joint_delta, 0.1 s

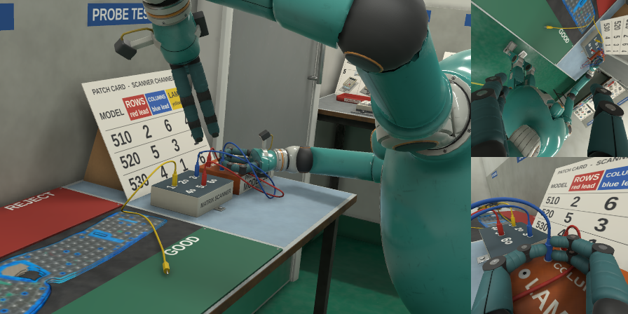R joints 46 29 -12 54 127 -49 -12, 672 -161 70, 59 81 -2, 81 -58 9, 4, tips 0 -12 129, 12 9 131, -12 9 131. L joints 82 128 -60 102 -29 91 -40, 307 422 364, 10 -56 -82, 71 -54 45, 126, tips 0 75 145, 12 -74 147, -12 -74 147. Torso joints 460. Base. Camera -291 1177 542, 55 -79 -27, -81 -58 8

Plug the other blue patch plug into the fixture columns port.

R497494507494506495489511t500494500i500508499m500508499 L499498500500499499501500 B500500500
